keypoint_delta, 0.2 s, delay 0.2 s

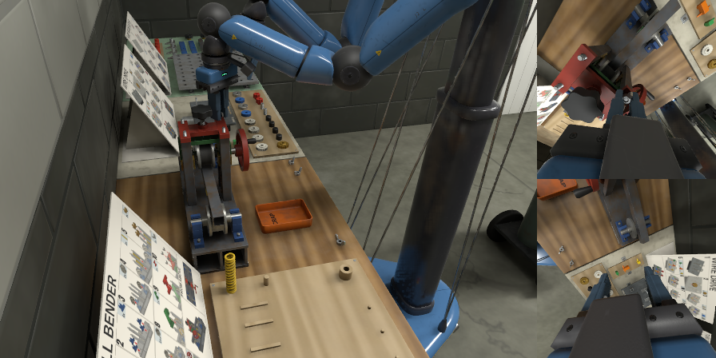R -82 431 1183, -29 95 -7, -95 -30 -6, 62. L -117 468 988, 0 100 1, 64 0 77, 15. Base. Camera 758, 1 56 83, 100 -1 0

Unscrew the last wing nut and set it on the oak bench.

R500500500 L500499500483501493516501508 B500500500
